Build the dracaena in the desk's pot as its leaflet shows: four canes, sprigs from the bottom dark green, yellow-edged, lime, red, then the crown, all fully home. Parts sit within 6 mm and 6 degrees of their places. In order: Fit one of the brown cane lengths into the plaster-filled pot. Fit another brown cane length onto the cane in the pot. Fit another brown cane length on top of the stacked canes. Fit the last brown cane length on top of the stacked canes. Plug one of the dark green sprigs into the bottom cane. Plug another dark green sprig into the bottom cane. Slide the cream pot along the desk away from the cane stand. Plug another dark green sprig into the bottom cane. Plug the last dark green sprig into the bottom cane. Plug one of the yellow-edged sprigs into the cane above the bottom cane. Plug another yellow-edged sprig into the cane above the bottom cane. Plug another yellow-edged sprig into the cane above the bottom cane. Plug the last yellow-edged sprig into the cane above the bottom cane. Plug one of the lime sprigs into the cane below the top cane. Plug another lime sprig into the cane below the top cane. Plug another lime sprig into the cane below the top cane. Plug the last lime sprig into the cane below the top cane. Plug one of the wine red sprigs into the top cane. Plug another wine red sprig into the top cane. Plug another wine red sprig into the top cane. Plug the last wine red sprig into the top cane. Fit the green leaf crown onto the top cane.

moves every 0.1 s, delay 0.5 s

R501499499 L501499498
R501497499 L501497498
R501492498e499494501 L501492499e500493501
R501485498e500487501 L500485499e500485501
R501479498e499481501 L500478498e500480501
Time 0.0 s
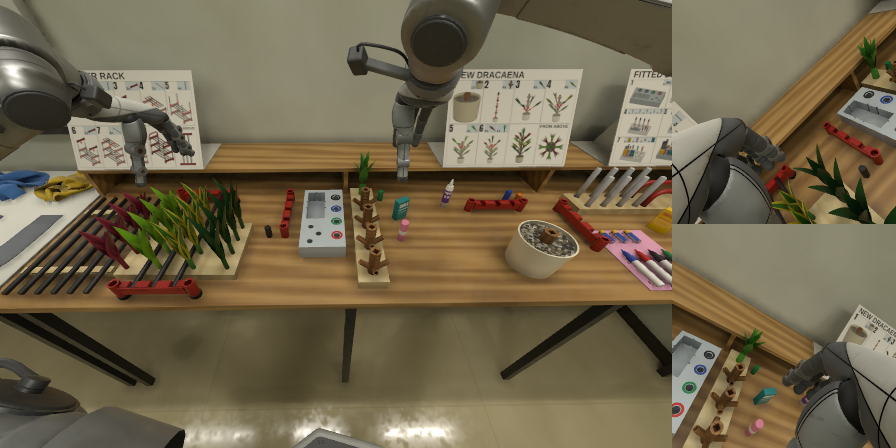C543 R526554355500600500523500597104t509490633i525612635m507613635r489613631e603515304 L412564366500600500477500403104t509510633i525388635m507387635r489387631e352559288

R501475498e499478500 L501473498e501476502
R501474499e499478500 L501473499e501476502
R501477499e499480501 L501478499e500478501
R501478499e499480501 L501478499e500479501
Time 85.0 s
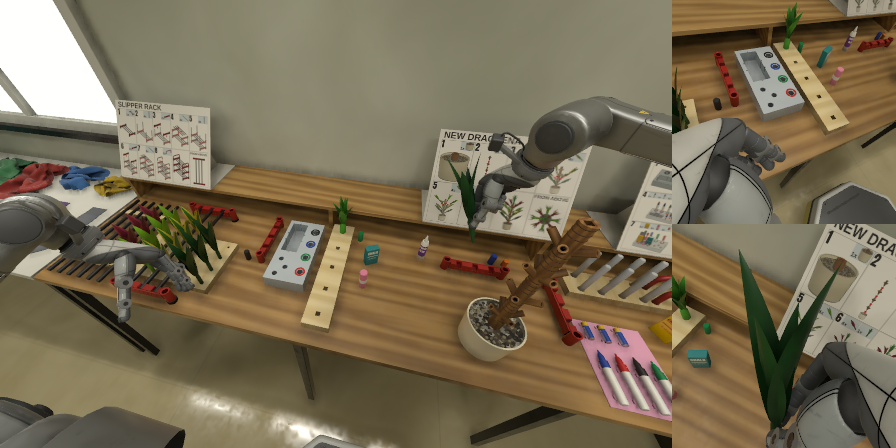C543 R575596357472591468524538589000t517540634i517561635m507548568r489547560e635538280 L407614320538571441462454420104t509510633i525388635m507387635r489387631e352594250

R533531489490505510500t500510496
R536536487489505511500t500510496
R536537486488506512500t500510497
R532534487489506511500t500510497
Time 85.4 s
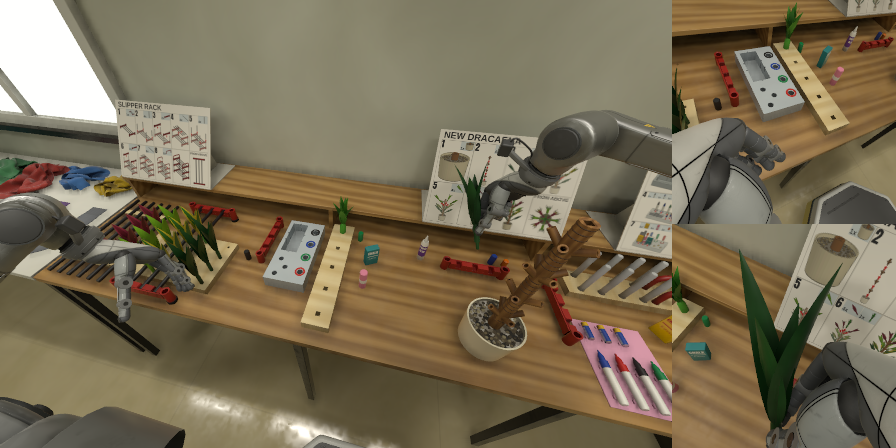C543 R580601355466587463524545586000t517540634i517561635m507548568r489547560e637541278 L407614320538571441462454420104t509510633i525388635m507387635r489387631e352594250

R525528489491504509500t500510497
R517521490492503508500t500510497
R510514493493503507500t500510497
R504507496495502504500t500510497
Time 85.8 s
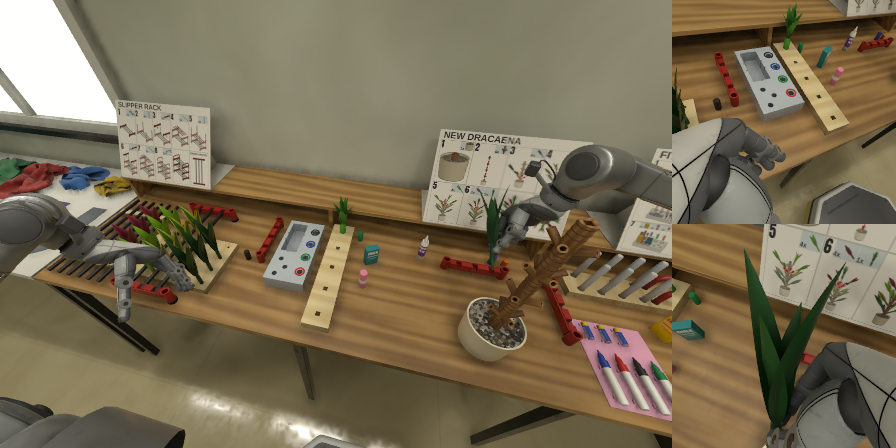C543 R594614350450573454521562576000t517540634i517561635m507548568r489547560e640551272 L407614320538571441462454420104t509510633i525388635m507387635r489387631e352594250

R500503498498501502500t500510497
Rt500510497
R500499499500500500500t499510497
Rt499510497
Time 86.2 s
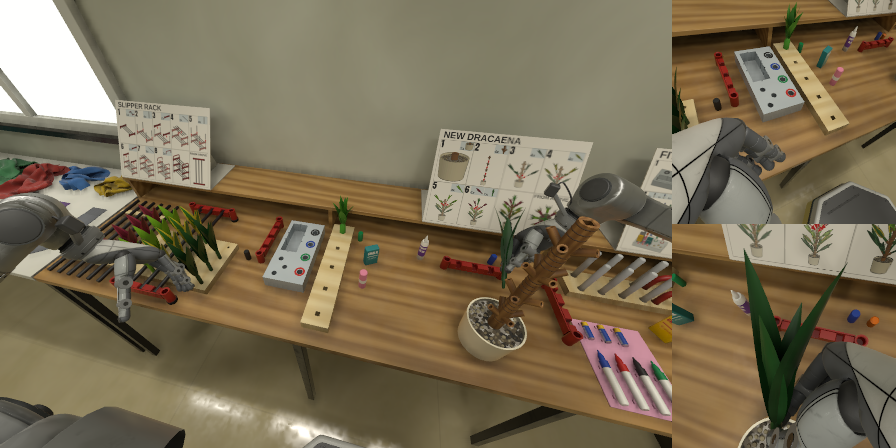C543 R603625346438558448516574565000t517540634i517561635m507548568r489547560e641561270 L407614320538571441462454420104t509510633i525388635m507387635r489387631e352594250

Rt499510497
R500500498t499510496
R500501496t499510496
R499502494500501501500t499510497
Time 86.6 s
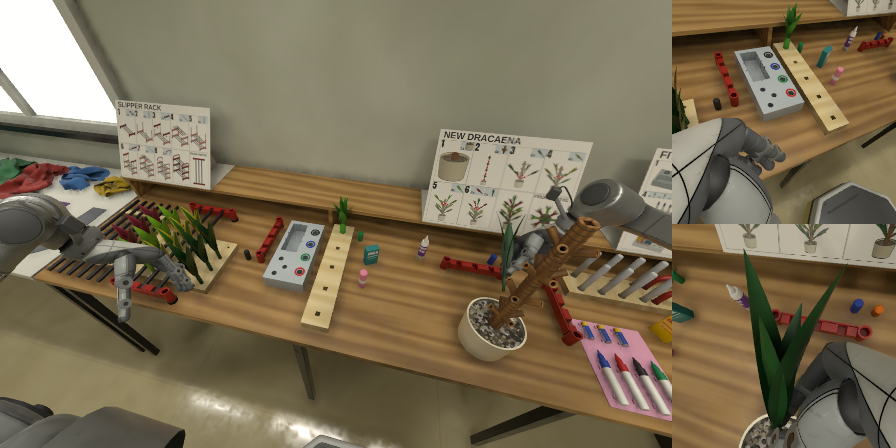C543 R603626345435555447514577562000t517540634i517561635m507548568r489547560e640563271 L407614320538571441462454420104t509510633i525388635m507387635r489387631e352594250

R499503494t499510497
R499504494t499510497
R499504494t499510497
R499504493t499510497i502490497
R499505492t499510497
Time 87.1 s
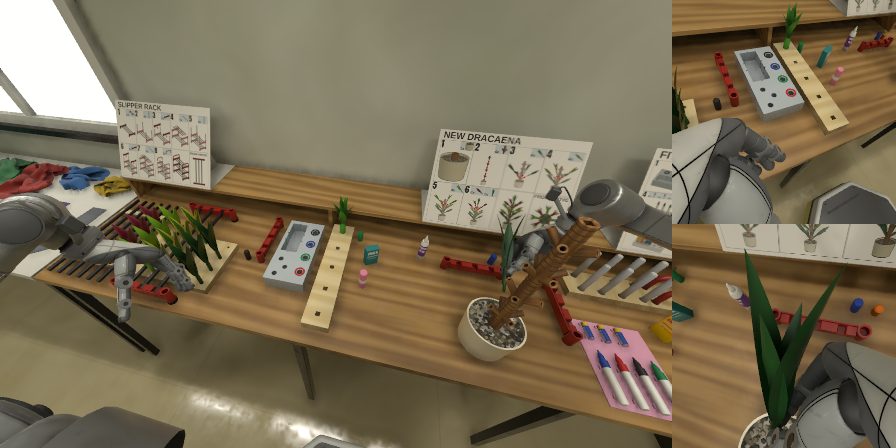C543 R603627345435555447514577562000t517540634i517561635m507548568r489547560e640563270 L407614320538571441462454420104t509510633i525388635m507387635r489387631e352594250

R498505492t499510497
R498504492t499509497
R499503494t499510497
Rt499510496
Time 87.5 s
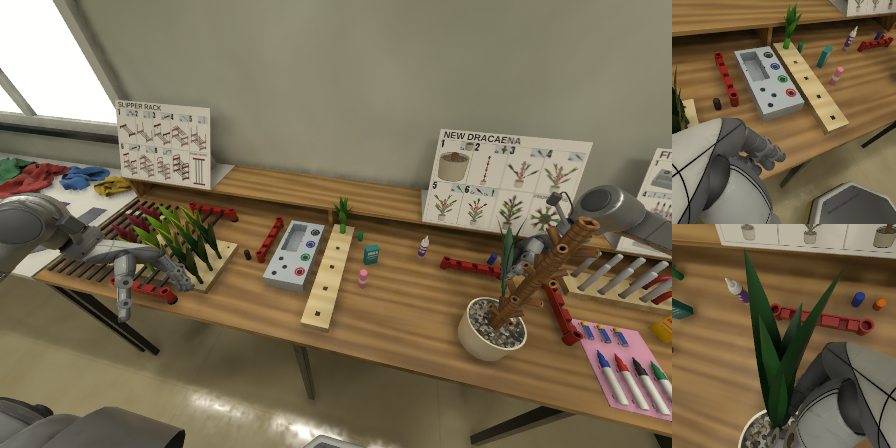C543 R603628343434554447514577562000t517540634i517561635m507548568r489547560e641564268 L407614320538571441462454420104t509510633i525388635m507387635r489387631e352594250

Rt499510497
Rt499509497
Rt499509497
Rt500505498i501495498
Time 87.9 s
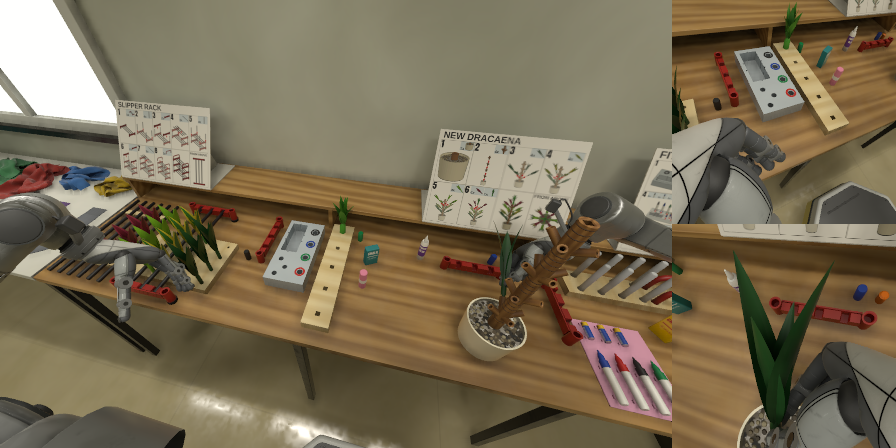C543 R602631340434554447514577562000t517540634i518561635m507548568r489547560e642565266 L407614320538571441462454420104t509510633i525388635m507387635r489387631e352594250

Rt500501500i500501500
Rt500499500
hold
Rt500499500i500501500
Rt500499500
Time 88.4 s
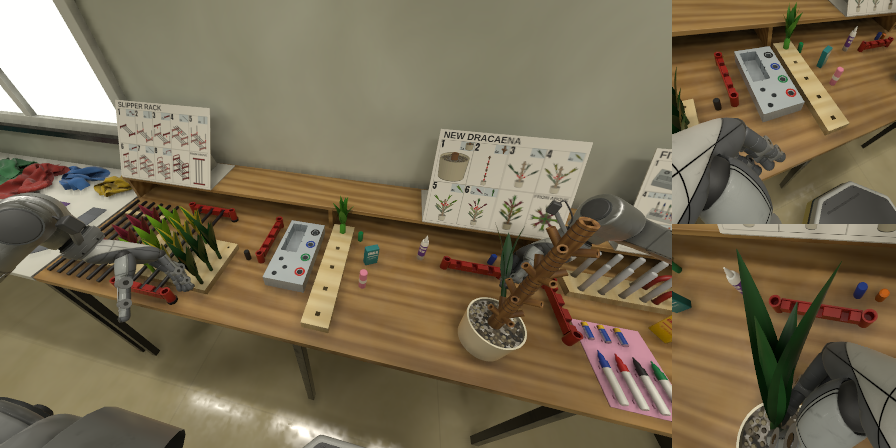C543 R602631339434554447514577562000t517540634i518561635m507548568r489547560e642565266 L407614320538571441462454420104t509510633i525388635m507387635r489387631e352594250

Rt499495500i499505500m500500501
Rt499491500i499509500m500500502r500498505
Rm500499507
Ri499504500m500499505r500499506
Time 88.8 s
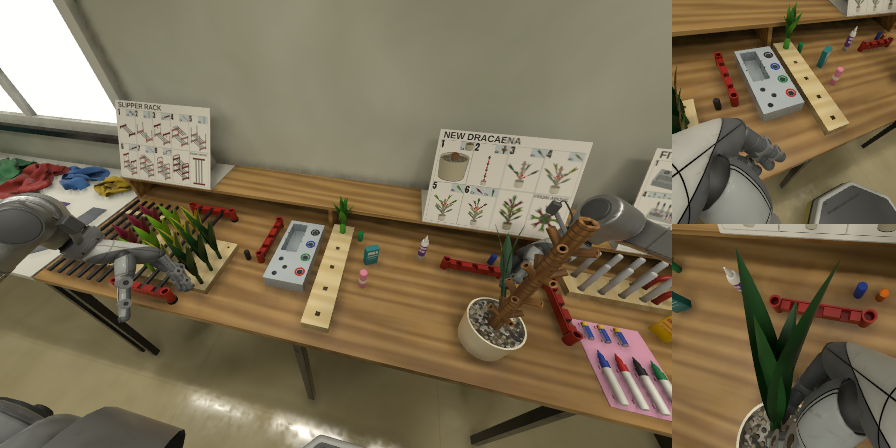C543 R602631339434554447514577562001t517539634i518563635m507548568r489547560e642565266 L407614320538571441462454420104t509510633i525388635m507387635r489387631e352594250

Rm500499507r500499506
Rm500500506r500499505
R503499498r500499504
R508499497
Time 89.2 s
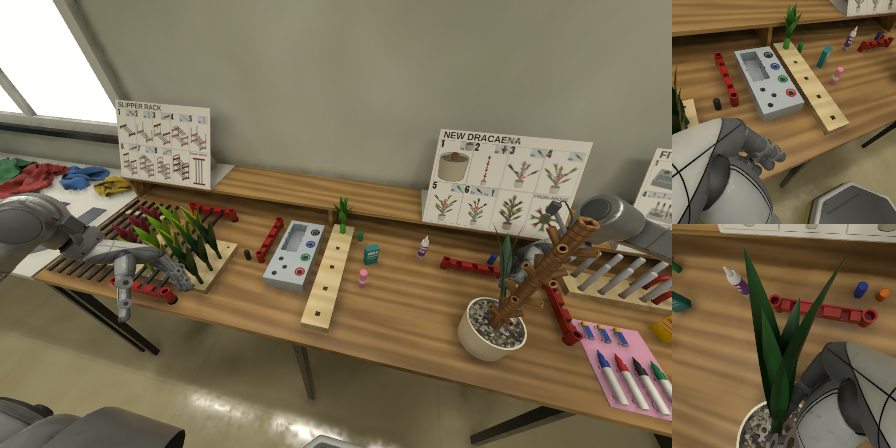C543 R602631339434554447514577562008t516534634i517568635m507548569r489546561e642565266 L407614320538571441462454420104t509510633i525388635m507387635r489387631e352594250

R513499497m499500501
R516500497
R517499496m500500501
R517499495m500500501
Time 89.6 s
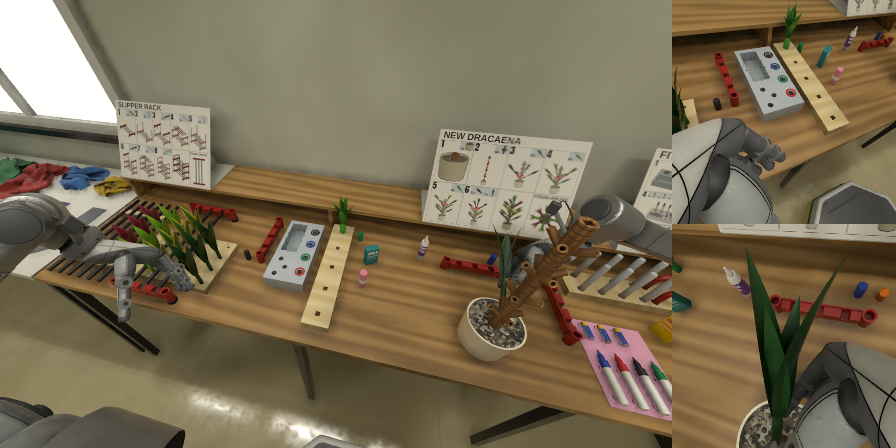C543 R602631339434554447514577562014t515530634i516572636m507547577r489544569e642565266 L407614320538571441462454420104t509510633i525388635m507387635r489387631e352594250

R517497490500502499500
R517494481500505498500
R513490469499507498500e514482469
R507486458498509498500
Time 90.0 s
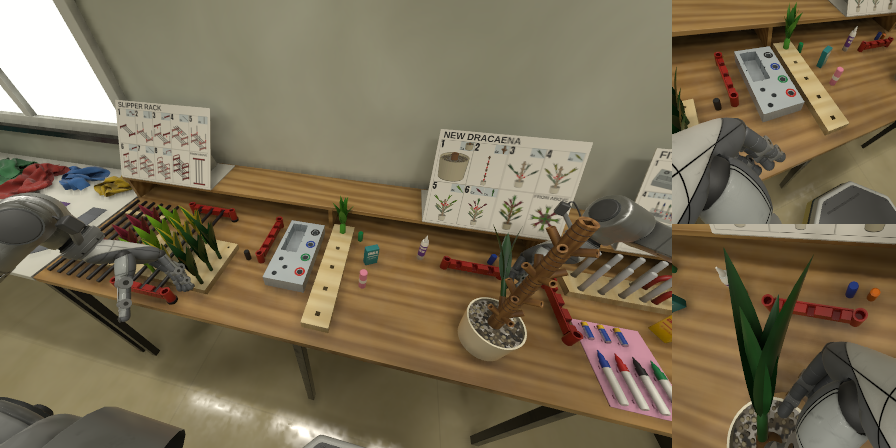C543 R607631339434554448514577562014t515529634i516572636m507547579r489544571e643565264 L407614320538571441462454420104t509510633i525388635m507387635r489387631e352594250

R500483451497510498500
R494481448497510499500
R491481447496511499500
R489481447496512499500
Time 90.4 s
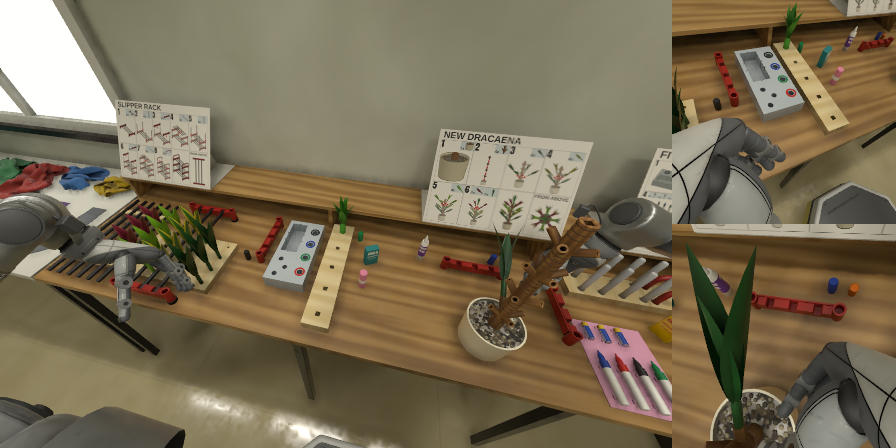C543 R614630334433555450517577561014t515529634i516572636m507547580r489544571e645563259 L407614320538571441462454420104t509510633i525388635m507387635r489387631e352594250

R489481447497512499500
R490482446497512500500
R491484446497512500500
R492486448498511500500
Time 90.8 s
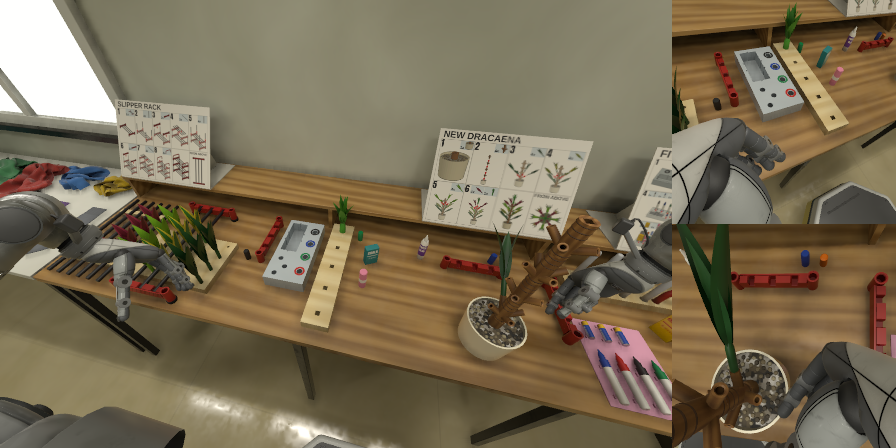C543 R614623315429556458528578556014t515529634i516572636m507547580r489544571e651550239 L407613321538571441462454420104t509510633i525388635m507387635r489387631e352594251

R493487453499509500500
R494489460500508500500
R496493470500506500500
R497495480500504501500
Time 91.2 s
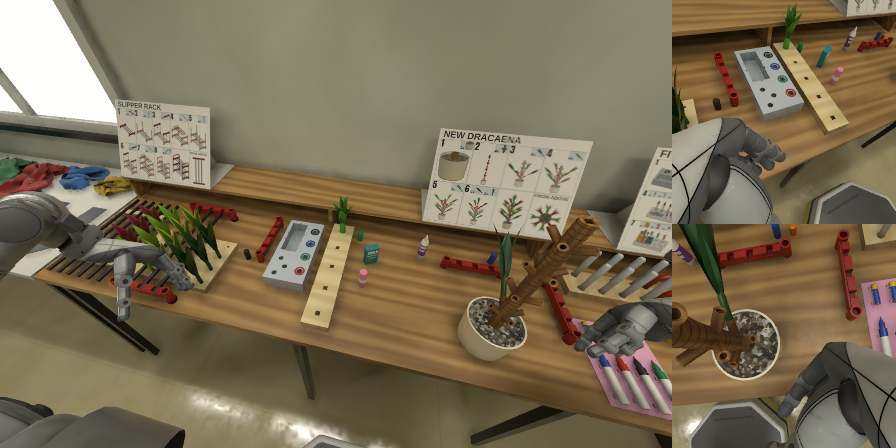C543 R609616293423556469539580546014t515529634i516572636m507547580r489544571e650533217 L407613321538571441462454420104t509510633i525388635m507387635r489387631e352594251

R499497489500502501500
R500499495
hold
hold
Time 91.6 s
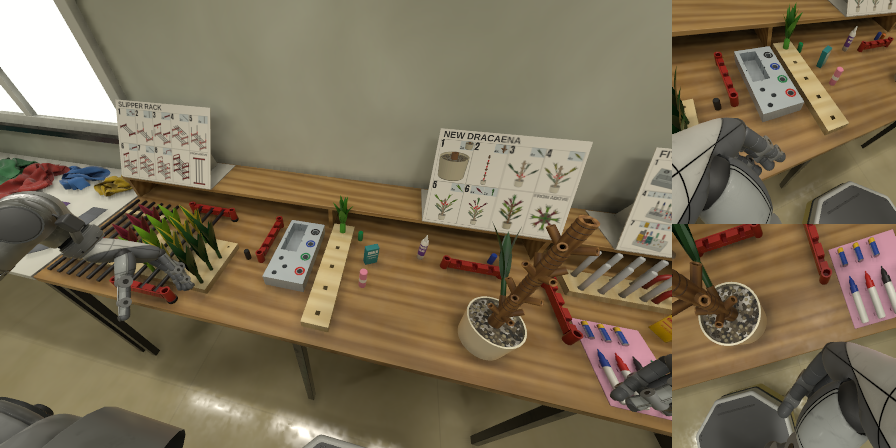C543 R606610274420556480546580539014t515529634i516572636m507547580r489544571e641514202 L407613321538571441462454420104t509510633i525388635m507387635r489387631e352594251

hold
Lm500501500
Li497500500m499516499r500509501
R500499499 Li494500500m498543486r499540495
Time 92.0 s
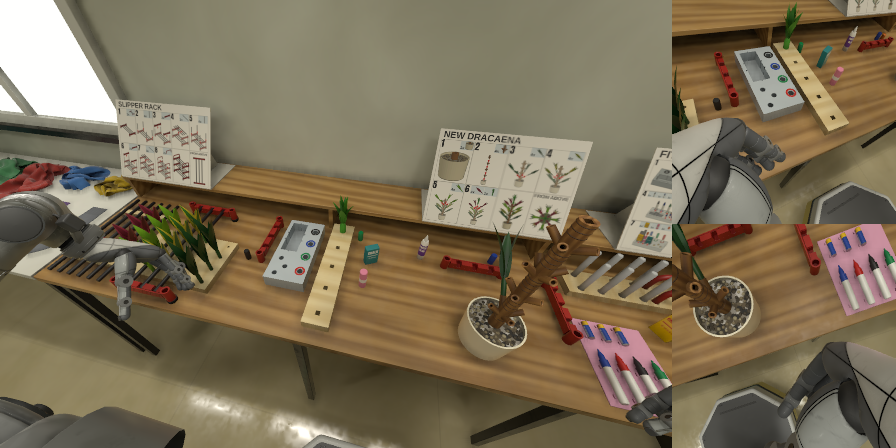C543 R605609269419556483547580537014t515529634i516572636m507547580r489544571e637509198 L408613321538571441462454420104t509510633i525388635m507387635r489387631e352594251

Li493500500m500558462r500566467
Li495500500m501545450r500555446
Li497500500m502521462r502526452
Lm501505482r501503474
Lm500501494r501500491
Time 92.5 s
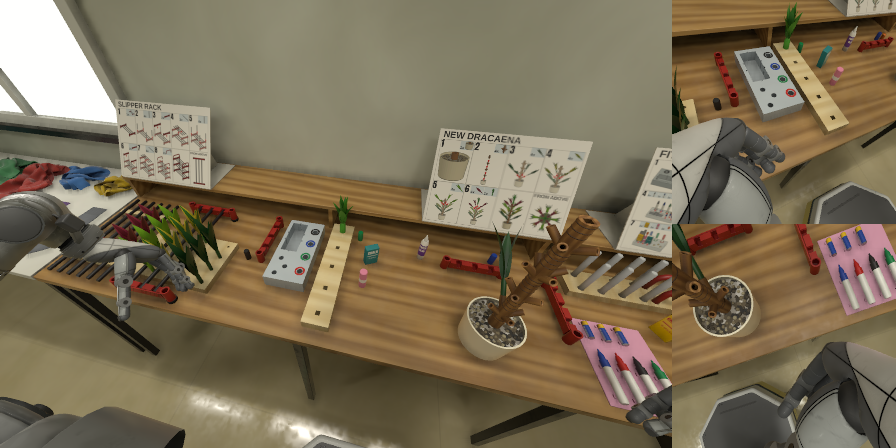C543 R605609269419556483547580537014t515529634i516572636m507547580r489544571e637509198 L407613321537571441462454420101t509510633i523387635m506398635r489393632e352594251

Lm500500498r500500495
L499501500500499500500t501495501i500503501
L497503503501498501500t502491501i500507501
L494506506501496501500t502489500i500509500
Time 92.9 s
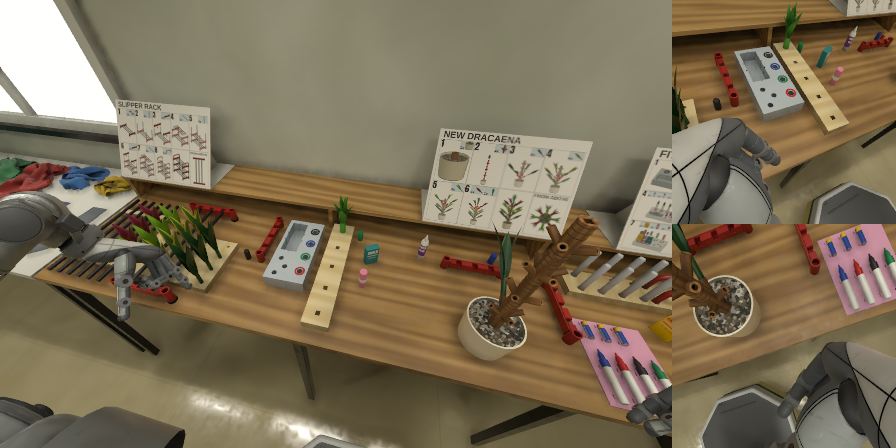C543 R605609269419556483547580537014t515529634i516572636m507547580r489544571e637509198 L407613321538571441462454420074t509510633i517388634m506453583r489457578e352594251

L491509509502493501500t502490500i500510500
L489513512503490502500t502491500i500509500
L487516514503487504500t502490500i500510500
L486518515504485505500t502489500i500511500
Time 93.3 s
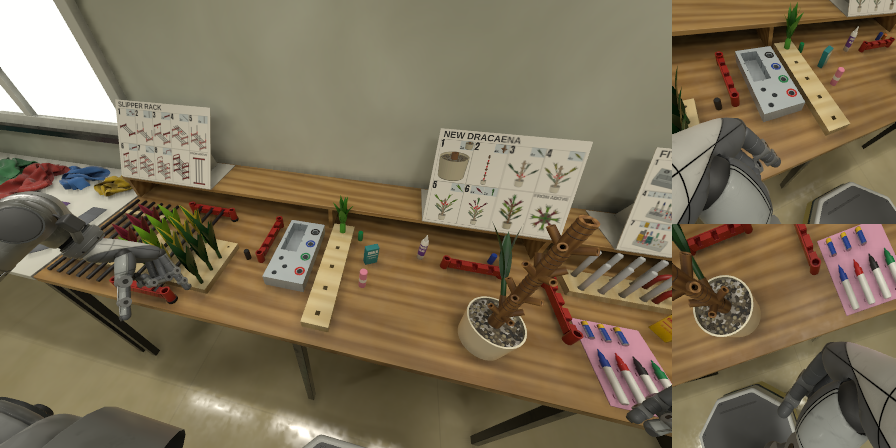C543 R605609269419556483547580537014t515529634i516572636m507547580r489544571e637509198 L407614321538571441463454420069t509507634i516391635m506453580r489457572e352594251

L486519515505484505500t502489500i500510500
L486520514505483505500t502490500i500510500
L487519513505483505500t502491500i500510500
L488518513505483504500t501492500i500511499
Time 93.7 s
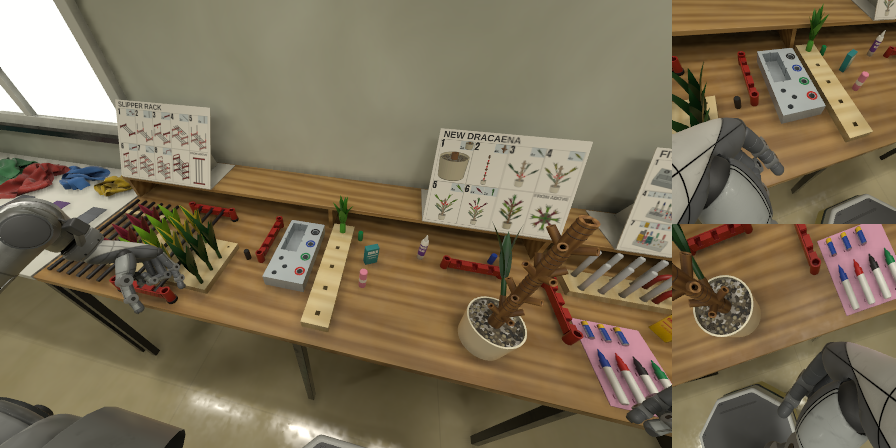C543 R605609269419556483547580537014t515529634i516572636m507547580r489544571e637509198 L403618327543574448474455414049t511494634i517404636m506453580r489457571e353596250

L488517513506483504500t501493500i500506499
L488516513506483504500t501494500i500505500
L488515512506482504500t500498500
L489514513506482504500t500501500i499500500
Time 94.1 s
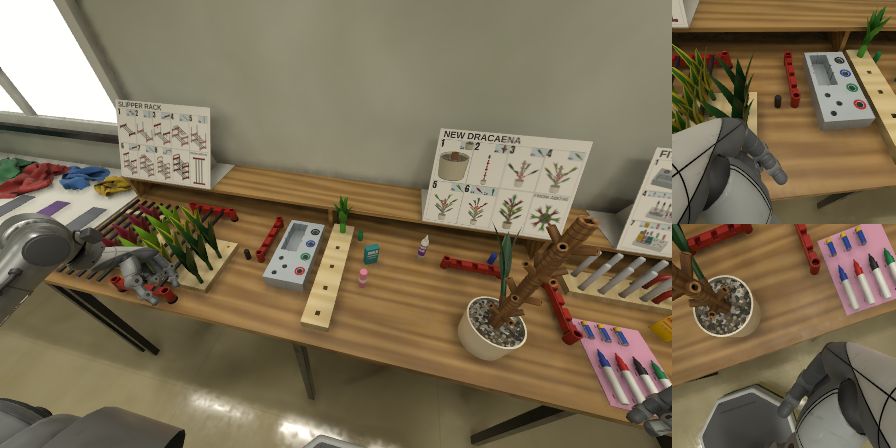C543 R605609269419556483547580537014t515529634i516572636m507547580r489544571e637509198 L398627334548580464498459409029t513481634i517417636m506453580r489457571e355600246

L490513513506483503500t500493499i500507499m500500499r500500499
L491512513506483503500t500499500i500502500m500499500r501500500
L492510513506483503500t500498500i500502500m500500501r501500500e523523499
L494509512506483503500t500502500i500498500m500500501r500500501e525524500
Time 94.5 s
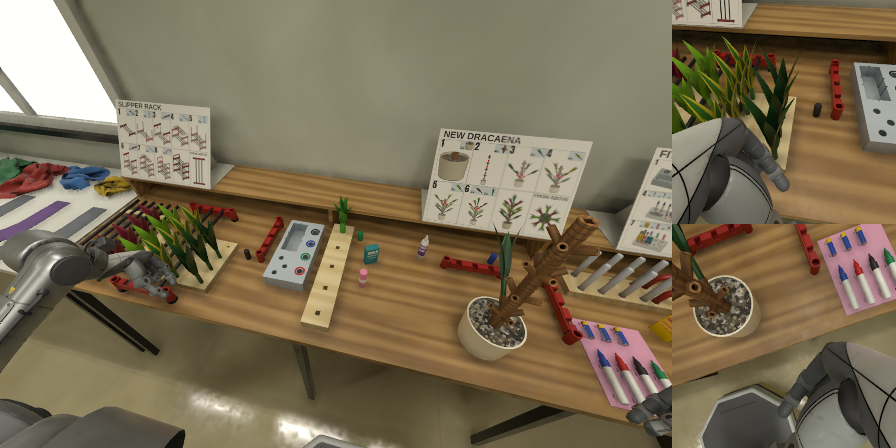C543 R605609269419556483547580537014t515529634i516572636m507547580r489544571e637509198 L392634341550585482523467409017t515472634i517426635m507453580r489457571e360607242

L495509512507483503500t500501500e525523501
L497509512507483504500
L499508511507483504500
L502509511507483504500
